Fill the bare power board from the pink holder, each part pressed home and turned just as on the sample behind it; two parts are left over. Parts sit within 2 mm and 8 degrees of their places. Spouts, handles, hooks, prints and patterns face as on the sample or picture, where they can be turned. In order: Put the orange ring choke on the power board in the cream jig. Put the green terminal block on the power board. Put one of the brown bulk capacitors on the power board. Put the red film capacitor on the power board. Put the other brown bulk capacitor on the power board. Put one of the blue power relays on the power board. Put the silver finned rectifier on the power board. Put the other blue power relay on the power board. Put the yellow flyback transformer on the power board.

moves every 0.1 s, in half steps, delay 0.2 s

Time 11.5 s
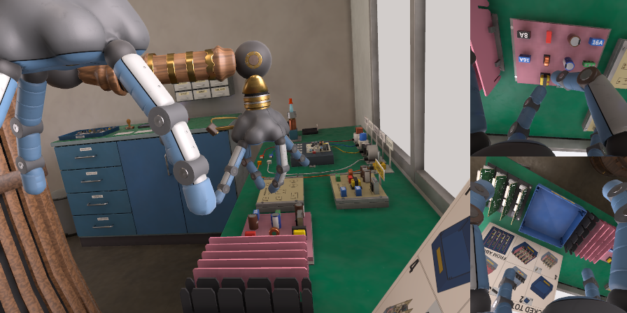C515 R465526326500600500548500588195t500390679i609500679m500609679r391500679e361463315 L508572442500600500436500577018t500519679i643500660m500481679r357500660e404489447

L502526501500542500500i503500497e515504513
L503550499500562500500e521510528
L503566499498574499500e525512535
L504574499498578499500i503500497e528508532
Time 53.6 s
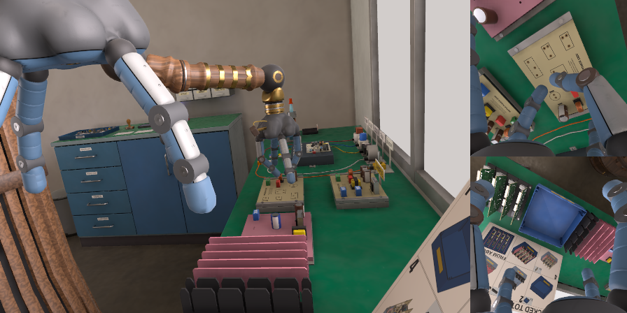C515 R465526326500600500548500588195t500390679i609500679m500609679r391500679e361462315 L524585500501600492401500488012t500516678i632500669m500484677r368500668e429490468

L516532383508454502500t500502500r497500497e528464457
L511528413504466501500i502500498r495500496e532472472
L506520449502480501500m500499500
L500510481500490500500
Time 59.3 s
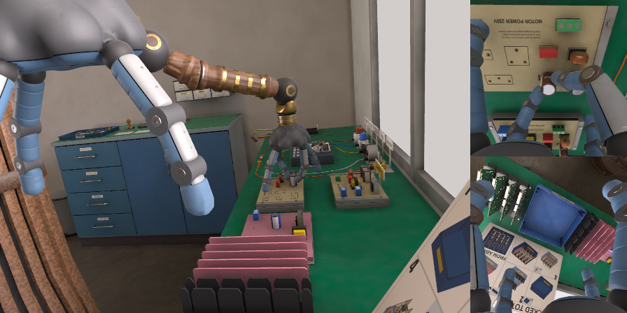C515 R464526326500600500548500588195t500390679i609500679m500609679r391500679e361462315 L534596520500600500443500582017t500518677i616500677m502482676r382500677e443487490

L496500501t500500499m500501500r499500500
L496498501t500501499m500500499r499500500
Lm500499499
hold
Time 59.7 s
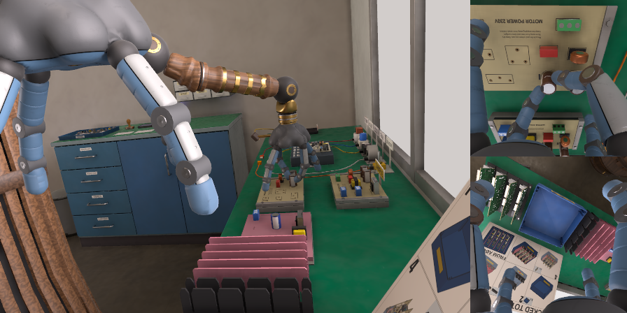C515 R465526326500600500548500588195t500390679i609500679m500609679r391500679e361463315 L534596520500600500443500582020t500521677i616500677m502481678r382500677e441488489

hold
L496490501
L496476499
L493454487500502500500m500502499
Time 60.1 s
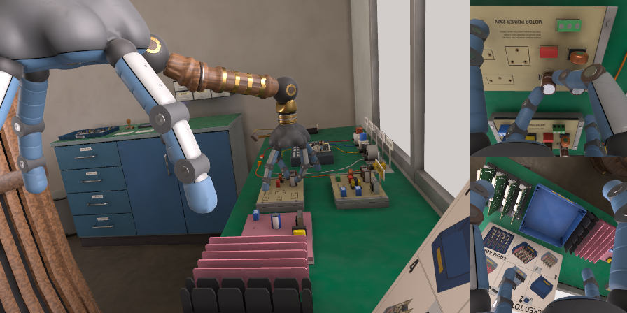C515 R465526326500600500548500588195t500390679i609500679m500609679r391500679e361463315 L534596520500600500443500582022t500521677i616500677m501479677r382500677e441488489

L490434472500506500500
L483424446500514500500t500501501i510500495m500499501r491500495
L475420421500520500500t500503502i517500491m499496502r485500491
L469426400500526500500t500505502i523500486m499494502r483500490
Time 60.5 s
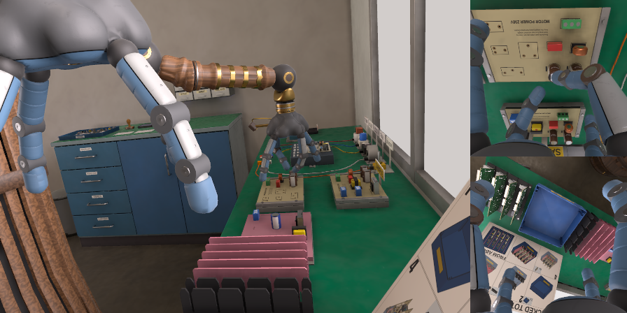C515 R465526326500600500548500588195t500390679i609500679m500609679r391500679e361463315 L532585516500600500446500584020t500520676i616500677m501480676r382500677e436490486

L465440386499528502500t500505501i519500487r484500489e455514469
L464460382499530502500t500504501i513500490m499496501r487500490e463510471
L464482382499530502500r494500495
L464496382497530501500i504500496r491500492
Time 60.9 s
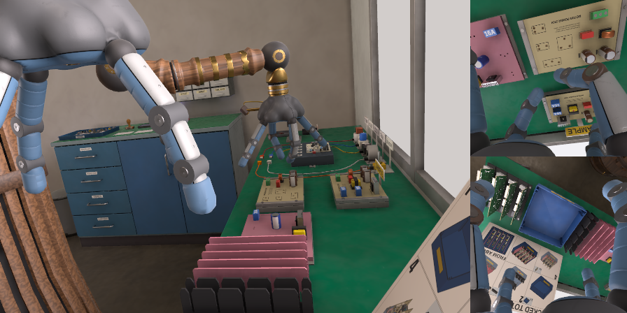C515 R465526326500600500548500588195t500390679i609500679m500609679r391500679e361463315 L526570493501600501464500593031t500526678i640500663m500475678r362500665e423496480

L464500382497530503500
L463500384499528502500i502500498r495500496
L464498382497528501500r496500496
L463498384497530501500i503500497
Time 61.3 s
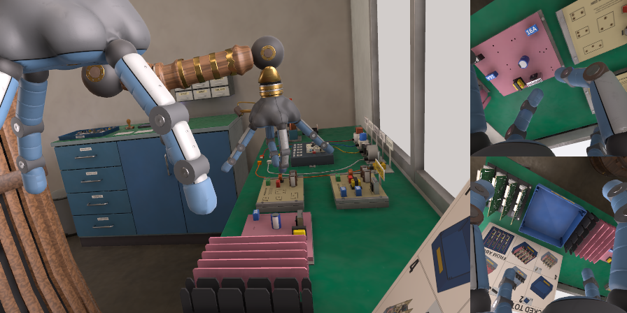C515 R465526326500600500548500588195t500390679i609500679m500609679r391500679e361463315 L518569467500600501486499599034t500527679i642500661m500473679r357500660e414498477

L465500386497530501500i505500496r498500498e494492465
L469502394497526501500
L471504405500524500500
L478518430500518500500
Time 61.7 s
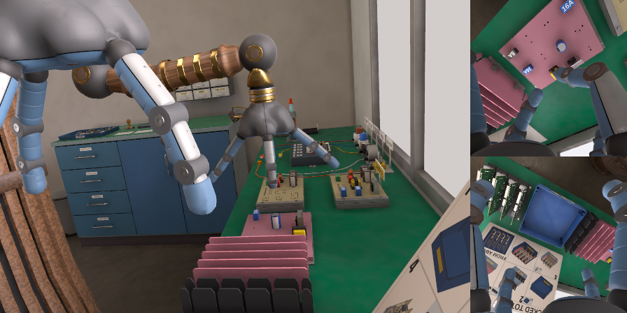C515 R465526326500600500548500588195t500390679i609500679m500609679r391500679e361463315 L511569441500600500508500600034t500527679i642500661m500473679r354500657e410498472

L487538460498510499500
L492558485497504501500
L496572499497502501500
L499576504
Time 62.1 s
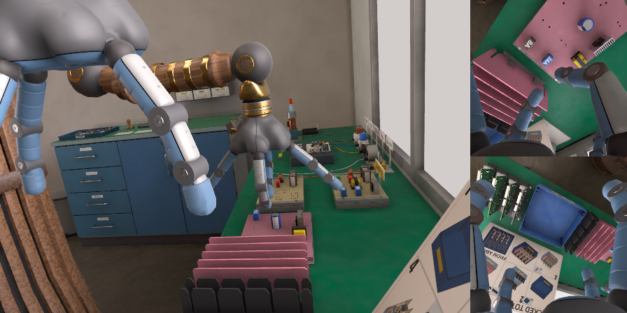C515 R465526326500600500548500588195t500390679i609500679m500609679r391500679e361463315 L507575427500600501520499598034t500527679i645500659m500473679r353500657e410497468

L499574502
L499560502
L499542504
L497524503
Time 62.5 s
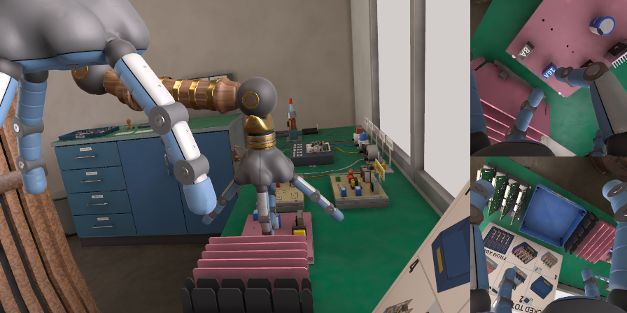C515 R465526326500600500548500588195t500390679i609500679m500609679r391500679e361463315 L507592426499600500520500598034t500527679i645500659m500473679r354500657e413495467

hold
hold
hold
hold
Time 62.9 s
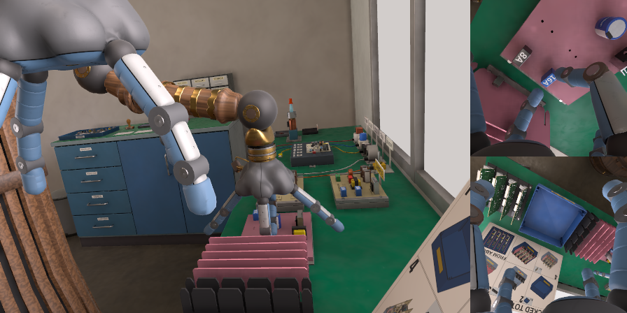C515 R465526326500600500548500588195t500390679i609500679m500609679r391500679e361463315 L506597427500600500520500598034t500527679i645500659m500473679r354500657e415495466

hold
hold
L501498504
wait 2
L497500501
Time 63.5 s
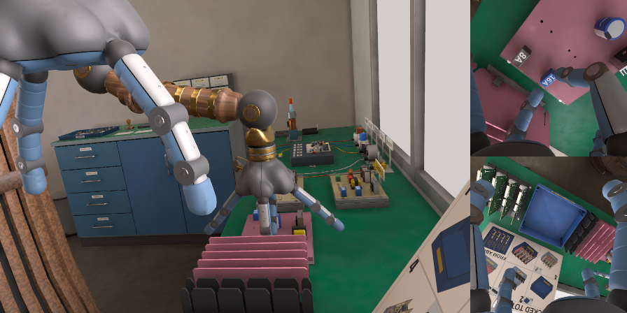C515 R465526326500600500548500588195t500390679i609500679m500609679r391500679e361463315 L507597427500600500520500598034t500527679i645500659m500473679r354500657e415495466

L497506501
L497512503
L499516504
L499516502t500497500i501500499m500503500
L497510501t500495500m500505500
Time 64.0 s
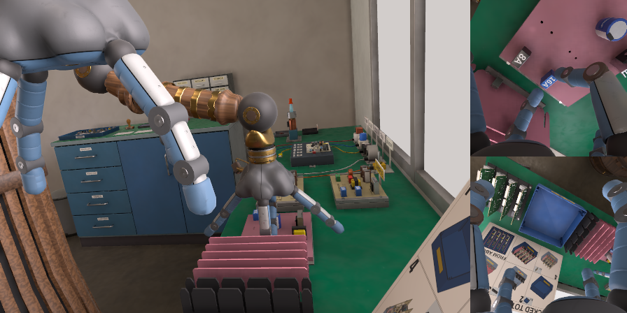C515 R465526326500600500548500588195t500390679i609500679m500609679r391500679e361463315 L506598427500600500520500598034t500527679i645500659m500473679r354500657e415495466

L497504501t500495500m500505500
L499502502t500495500i502500498m500505500
Lt500496498i502500498m500506497r501500501
Lt500487493i499500501m500519489r506500505
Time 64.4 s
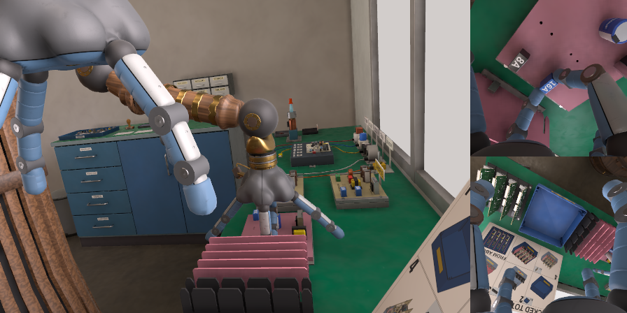C515 R465526326500600500548500588195t500390679i609500679m500609679r391500679e361463315 L506601427500600500520500598027t500523679i644500660m500477679r354500657e416494466

L497498503t500479486i496500504m500531479r507500506
L499484504t500476485i492500506m500534477r508500506
L498470508i491500507r508500506
L500454527i492500506r508500506
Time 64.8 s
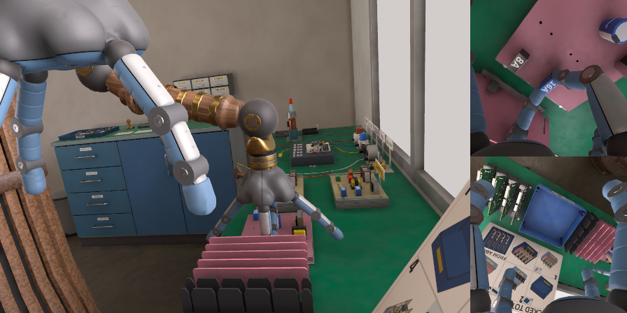C515 R465526326500600500548500588195t500390679i609500679m500609679r391500679e361463315 L507601427500600500520500598023t500521678i642500661m500479678r358500661e416494466

L500444554i492500505r508500505e477514520
L501452584i493500505r508500505
L502466606i494500504r508500505
L502482618500498500500i494500503r508500505
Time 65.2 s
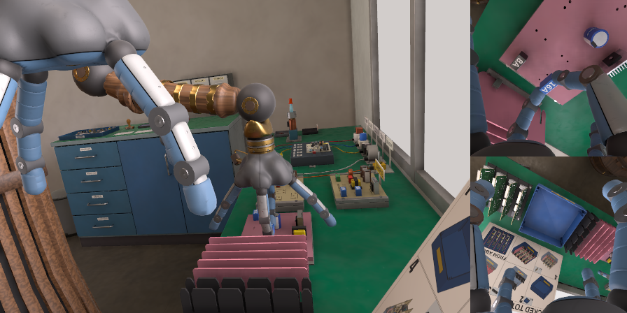C515 R465526326500600500548500588195t500390679i609500679m500609679r391500679e361463315 L507592433500600500520500598022t500520678i632500669m500479678r367500668e411497470

L502494620i499500500r509500505
L504500621i499500500r509500504
L502502618i496500502r507500503
L500508618502498501500
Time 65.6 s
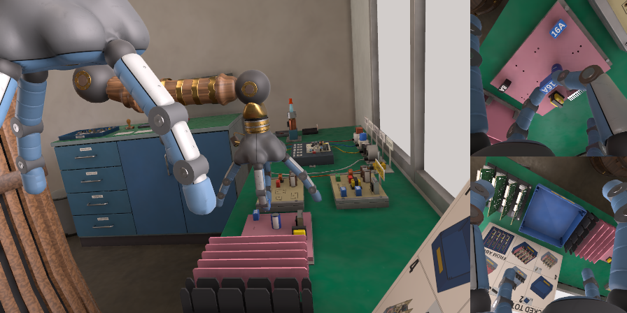C515 R465526326500600500548500588195t500390679i609500679m500609679r391500679e361463315 L507587457501600500520500598022t500520678i624500673m500479678r377500673e406501481

L501516616
L502528608i496500502r502500501
L499534594
L499530563
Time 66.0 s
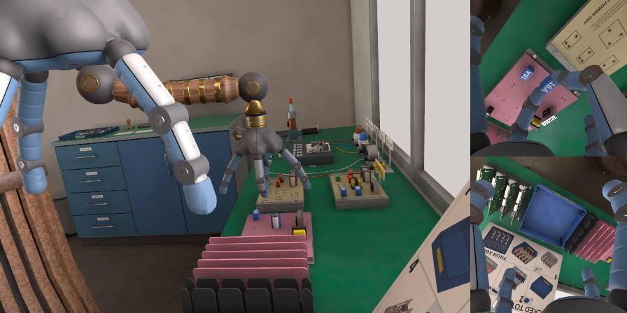C515 R465526326500600500548500588195t500390679i609500679m500609679r391500679e361463315 L508589483500600500519500598022t500520678i621500675m500479678r383500676e405503488

L498520533
L498508512
L499502502i498500500
hold
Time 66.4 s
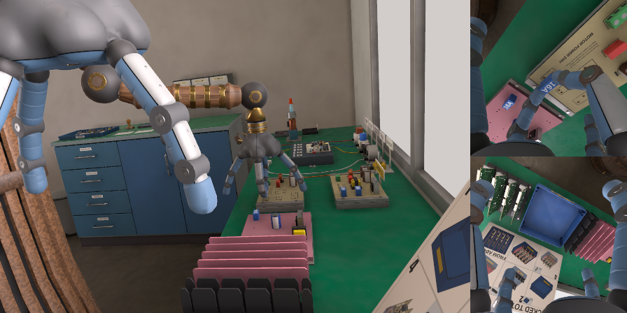C515 R465526326500600500548500588195t500390679i609500679m500609679r391500679e361463315 L508596498500600500519500598022t500520678i618500676m500479678r384500677e407502490

hold
Li499500500m500534477
hold
hold
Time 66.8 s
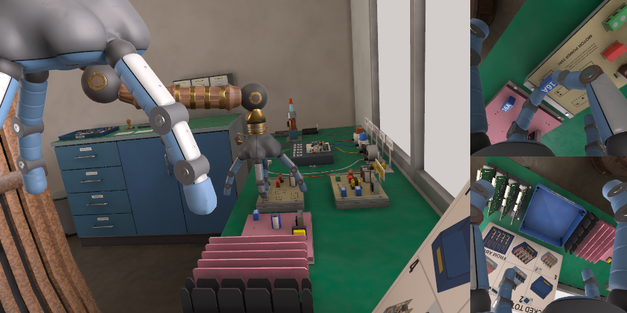C515 R465526326500600500548500588195t500390679i609500679m500609679r391500679e361463315 L509596498500600500519500598022t500520678i616500677m500479678r385500677e407502490

L498498499
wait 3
L497504501
L497510501498498499500
L498514499
L498516499500500500500e512494487
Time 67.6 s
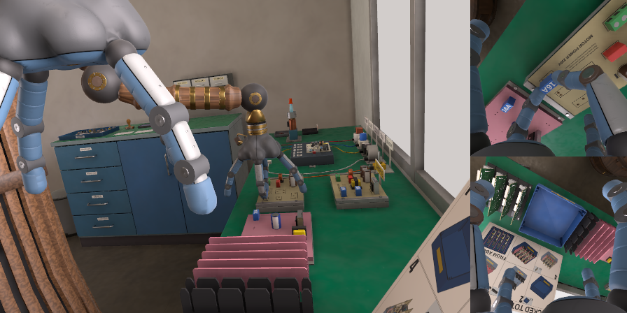C515 R465526326500600500548500588195t500390679i609500679m500609679r391500679e361463315 L508597498500600500519500598022t500520678i615500677m500479678r385500677e407502490

L497516501
L497524501
L497528501
L495532503
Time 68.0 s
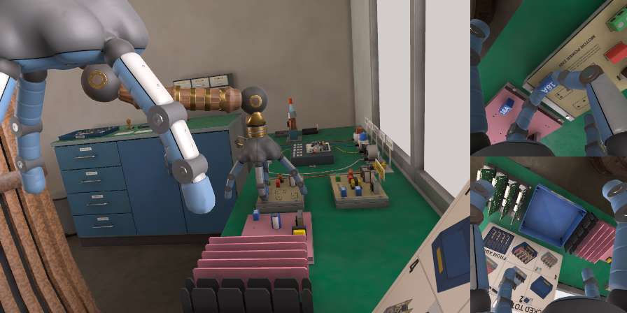C515 R464526326500600500548500588195t500390679i609500679m500609679r391500679e361462315 L509599498501600500518500598021t500520678i615500677m500479677r385500677e408502489

hold
hold
L496516501
L496506501t500483490m500526485
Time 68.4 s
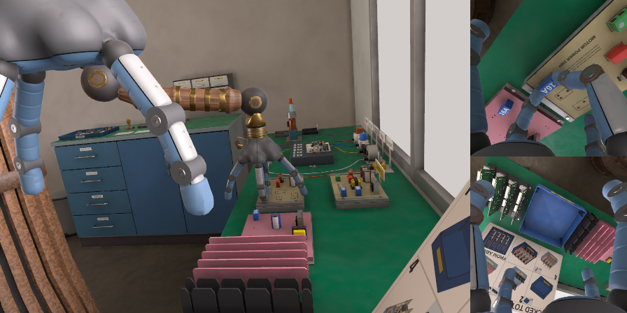C515 R464526326500600500548500588195t500390679i609500679m500609679r391500679e361462315 L509599498501600500518500598021t500520677i615500677m501479677r385500677e408502489

L497500501t500494497m500509496
L496498501t500500499m501500500
L496498501t500501500m500499500
L497498501
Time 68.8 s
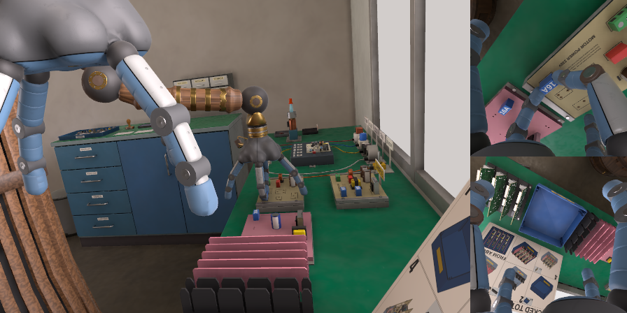C515 R465526326500600500548500588195t500390679i609500679m500609679r391500679e361463315 L509599498500600500518500598023t500522678i615500677m501479678r385500677e408502489

Lm500500499
L497496501i502500499r498500499
L497484501t500499499
L499468497
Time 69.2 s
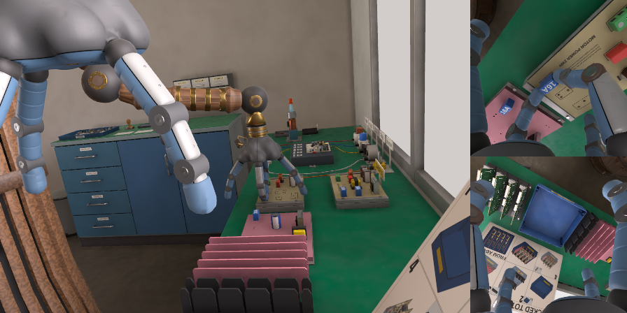C515 R465526326500600500548500588195t500390679i609500679m500609679r391500679e361463315 L508599498500600500518500598027t500523678i615500677m500477678r385500677e407502490

L505450483
L513442464t500501500i509500496m500499500r491500496
L526450433t500502501i518500490m500498501r484500491
L539464403t500506501i517500490m500495501r483500490
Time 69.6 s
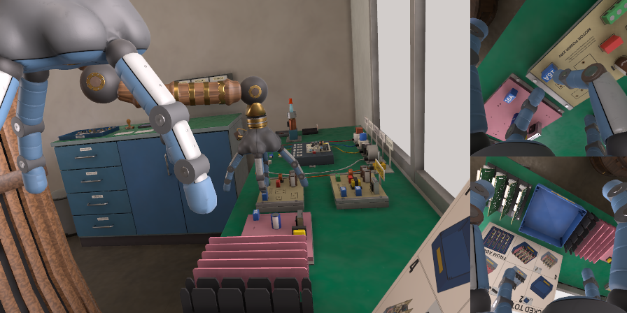C515 R465526326500600500548500588195t500390679i609500679m500609679r391500679e361463315 L510590495501600500518500598025t500522677i617500676m500477677r383500676e406502490

L545488391t500511501i516500490m500489501r484500489
L546512389t500510501i511500492m500489501r488500491e563468434
L543526390t500507501i510500492r490500493
L540530395r493500495
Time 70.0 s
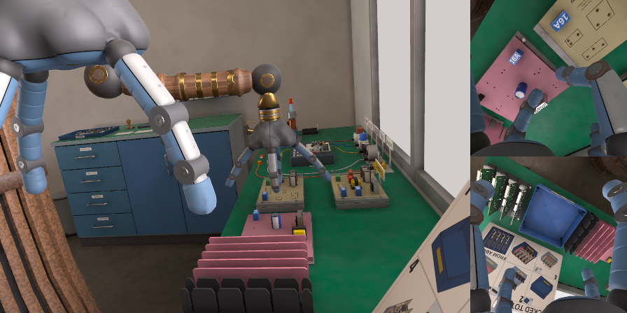C515 R465526326500600500548500588195t500390679i609500679m500609679r391500679e361463315 L518585474500600500518500598040t500531678i638500664m500471678r364500665e413499482

L528526425r496500497
L516518455i502500498
L506510481
Lr498500498
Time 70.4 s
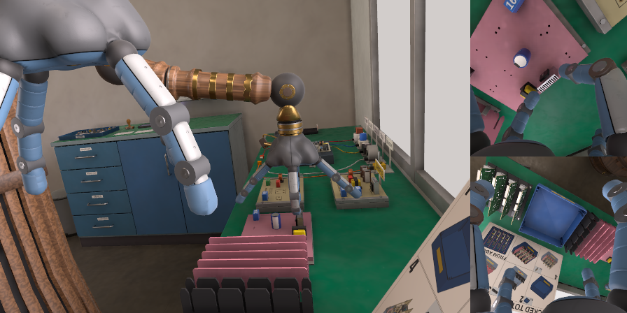C515 R465526326500600500548500588195t500390679i609500679m500609679r391500679e361463315 L526592454499600500518500598051t500535679i645500658m500465679r355500658e427491470

hold
hold
hold
hold
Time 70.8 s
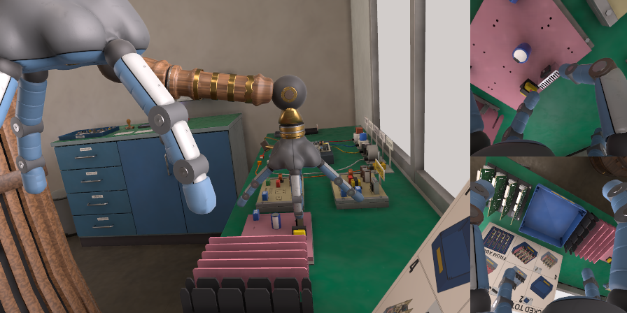C515 R465526326500600500548500588195t500390679i609500679m500609679r391500679e361463315 L527593452500600500518500598051t500535679i646500657m500465679r356500660e428490469

L499508502
L499516502
L499518502
L497518503t500496500m500502500r498500498
L497514503t500494500m500505500
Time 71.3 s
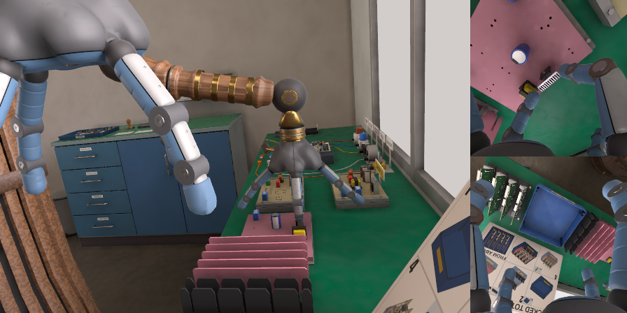C515 R465526326500600500548500588195t500390679i609500679m500609679r391500679e361463315 L527595452500600500518500598051t500535679i646500657m500465679r356500659e429490469

L497508501
Lt500494500m500505500
Lt500495498i500500501m499506498
Lt500486493i497500503m499519491r501500500
